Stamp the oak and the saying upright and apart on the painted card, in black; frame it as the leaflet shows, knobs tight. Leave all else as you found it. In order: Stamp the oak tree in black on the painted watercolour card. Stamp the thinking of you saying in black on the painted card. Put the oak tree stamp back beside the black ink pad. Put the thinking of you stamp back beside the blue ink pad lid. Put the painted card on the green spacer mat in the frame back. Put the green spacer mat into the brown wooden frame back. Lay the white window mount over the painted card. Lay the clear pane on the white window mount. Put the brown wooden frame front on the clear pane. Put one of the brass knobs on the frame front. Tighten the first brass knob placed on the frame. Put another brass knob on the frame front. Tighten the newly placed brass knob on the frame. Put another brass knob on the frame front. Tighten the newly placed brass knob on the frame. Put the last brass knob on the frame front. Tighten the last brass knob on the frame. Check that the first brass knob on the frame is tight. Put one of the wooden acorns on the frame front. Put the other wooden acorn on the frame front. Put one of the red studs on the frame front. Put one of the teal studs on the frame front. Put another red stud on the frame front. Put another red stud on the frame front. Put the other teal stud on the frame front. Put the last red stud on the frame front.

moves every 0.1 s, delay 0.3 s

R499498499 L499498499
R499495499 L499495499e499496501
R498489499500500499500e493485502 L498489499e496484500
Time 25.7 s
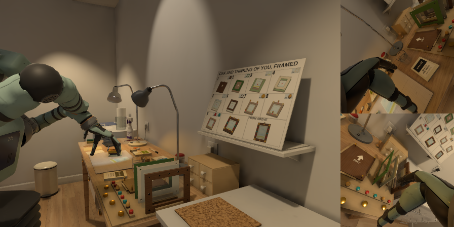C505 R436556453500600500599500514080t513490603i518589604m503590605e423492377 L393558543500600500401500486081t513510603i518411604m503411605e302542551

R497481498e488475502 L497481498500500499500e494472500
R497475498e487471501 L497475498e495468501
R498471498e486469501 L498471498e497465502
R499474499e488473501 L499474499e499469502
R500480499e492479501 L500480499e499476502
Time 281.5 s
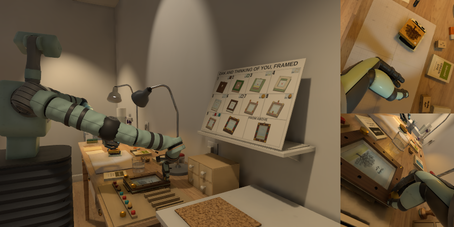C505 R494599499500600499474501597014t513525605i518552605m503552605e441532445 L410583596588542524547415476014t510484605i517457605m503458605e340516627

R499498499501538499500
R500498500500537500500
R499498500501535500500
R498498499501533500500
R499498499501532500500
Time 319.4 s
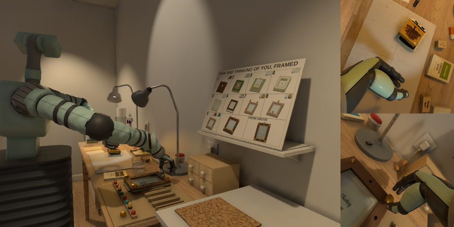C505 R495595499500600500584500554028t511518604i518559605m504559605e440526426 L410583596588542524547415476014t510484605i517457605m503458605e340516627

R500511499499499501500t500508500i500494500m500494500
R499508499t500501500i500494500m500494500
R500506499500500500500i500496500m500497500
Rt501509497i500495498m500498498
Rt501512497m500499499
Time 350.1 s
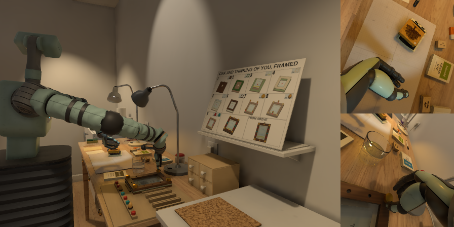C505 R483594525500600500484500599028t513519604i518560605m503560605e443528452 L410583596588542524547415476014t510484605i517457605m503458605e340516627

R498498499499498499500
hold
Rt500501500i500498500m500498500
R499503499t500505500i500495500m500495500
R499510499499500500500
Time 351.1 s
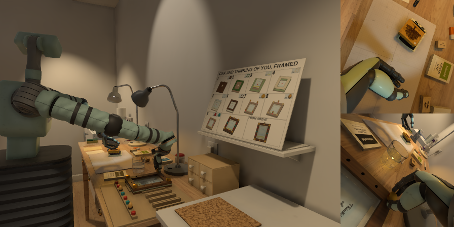C505 R483599525500600500457500590019t513522605i518554605m503554605e439531467 L410583596588542524547415476014t510484605i517457605m503458605e340516627

Rt501510498i500495498m501499499
Rt501515496i499492497m501498498
Rt501513496m500497498
Rt501513497i499492498m500495499
R498497499500501500500
R499497499500512499500m500495498
R499498499500526499500t501514496i500491497
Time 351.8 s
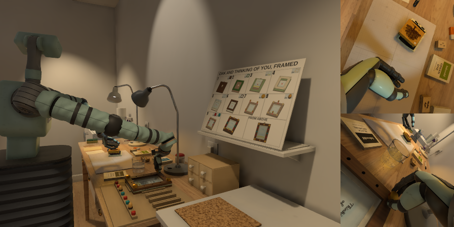C505 R483599525500600500457500590016t513524604i518552605m504552605e439531467 L410583596588542524547415476014t510484605i517457605m503458605e340516627

R498498498501534500500t502515495i500490496e508495456
R498498499501537500500t502517495i499489496m500495498
R498498499501537500500
R498498500501535500500i499490497
R498498500501533500500m501493497
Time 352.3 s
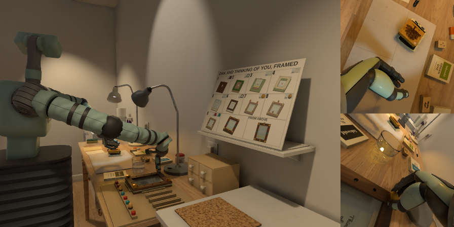C505 R483599525501600498496502600015t512524604i518552605m503552605e443528449 L410583596588542524547415476014t510484605i517457605m503458605e340516627

R497498499501532500500e504488502
R497498500500532500500
R498498500500533500500
R499498499500537499500
R499498499500544499500
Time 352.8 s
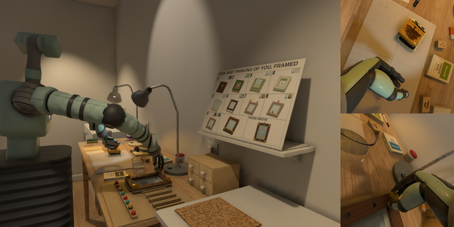C505 R482599526500600499557501582015t511525604i518551605m503552606e445520446 L410583596588542524547415476014t510484605i517457605m503458605e340516627

R499498500500551499500t504515495
R498498500500554499500
R498498500499555499500e488513545
R498498500499554499500
R498497500499544499500
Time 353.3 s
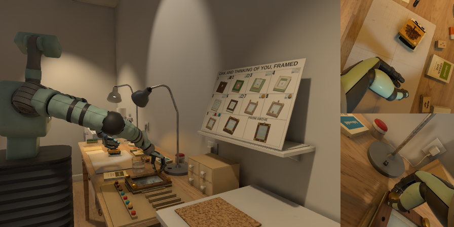C505 R483599526499600501599501513015t512525604i518552606m504552606e442529456 L410583596588542524547415476014t510484605i517457605m503458605e340516627

R497498499499523500500
R497498499499507500500
hold
hold
hold
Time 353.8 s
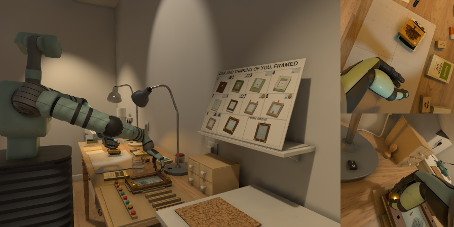C505 R483599526500600500583500444014t513525604i518552606m504552606e436532472 L410583597588542524547415477014t510484605i517457605m503458605e340516627

R498497499t501509498i499494498m500496498
R498496499t500501500i500499500m500499500
Rt500499500i500501500m500501500
R498494499500498500500t500498500i500501500m500501500
R499490498500490500500i500501499m500502499
R500487498500480500500t500497499i500501499m500502499
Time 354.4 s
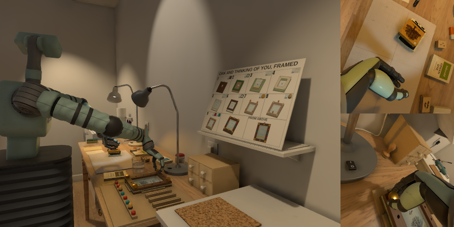C505 R483599526500600500583500444017t513524605i518554606m503554606e436532472 L410583596588542524547415476014t510484605i517457605m503458605e340516627

R500490498500465501500t500495500i500506499m500506499e513489468
R500494498500451501500t500496500e513487459
R499497498500445500500i499504500e511487458
R499499499500445501500m500501500
R499499499500445501500
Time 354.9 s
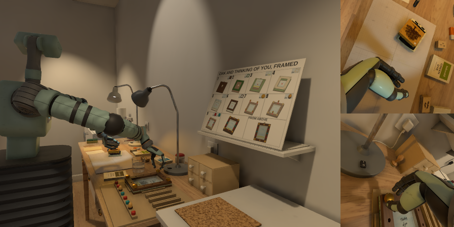C505 R483594526500600499600500493027t513519604i518559605m503559605e442528457 L410583597588542524547415477014t510484605i517457605m503458605e340516627

R499498499501445501500
R498498499501452501500e505479494
R500497498501461501500
R502497499501465500500
R501497500501463500500
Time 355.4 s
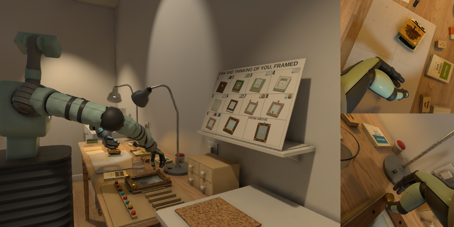C505 R482595525500600498558501581029t513518604i517560605m503560605e445519444 L410583596588542524547415476014t510484605i517457605m503458605e340516627

R500498499500459501500
R500499499500455501500
R499499500501453501500
R497499500501466500500
R496498500500486500500
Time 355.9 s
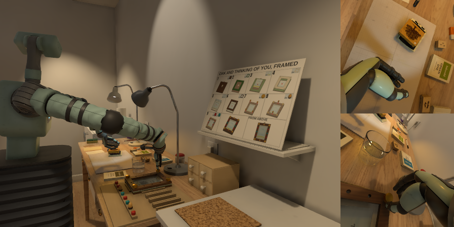C505 R483594525500600498495502600029t513518604i517560605m503560605e444525447 L410583596588542524547415476014t510484605i517457605m503458605e340516627

hold
hold
R499505498500500499500t500501500i500499500m500499500
R499512499t500505500i500495500m500495500
R498510500
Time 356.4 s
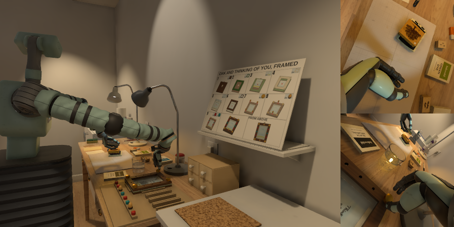C505 R482594525500600500456500590029t513518604i517560605m503560605e441529463 L410583596588542524547415476014t510484605i517457605m503458605e340516627

R498504500i500495500m500495500
R498501499t499499500i500495500m500495500
R498499499i500495500m500495500
Ri500495500m500495500
Ri501500500m500495500
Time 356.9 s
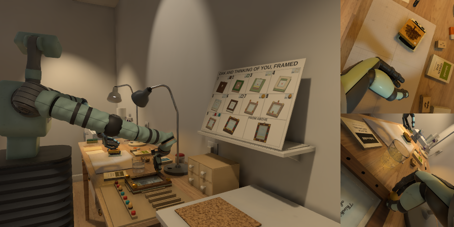C505 R482599526500600500456500590020t513521605i517554605m503554605e439531467 L410583596588542524547415476014t510484605i517457605m503458605e340516627

Rm500495500
Rt500504499i500497499m500499499
Rt501509498i499493498m500498498
R499498498500503500500
R499498498500515500500t501509498i500493498
R498497499500528500500t501510498i500492498m500497499
